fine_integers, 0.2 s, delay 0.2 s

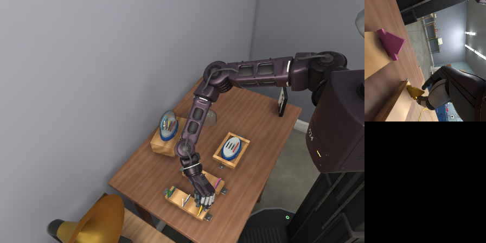R 433 46 58, 24 53 -81, -81 57 13, 7, tips 12 25 104, 13 54 105, 5 36 62, -8 33 56, -18 33 50. Base. Camera 429 400 901, 6 -66 -75, -100 1 -9
43257,4584,5796,-11513,23377,5343,730,1236,2522,10426,1328,5382,10543,538,3642,6209,-791,3342,5559,-1821,3321,4955,0,0,0

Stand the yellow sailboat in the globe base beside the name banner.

43192,4592,5056,-11517,23383,5334,717,1206,2542,10426,1275,5337,10544,535,3636,6212,-791,3343,5572,-1812,3321,4960,-9,-7,1
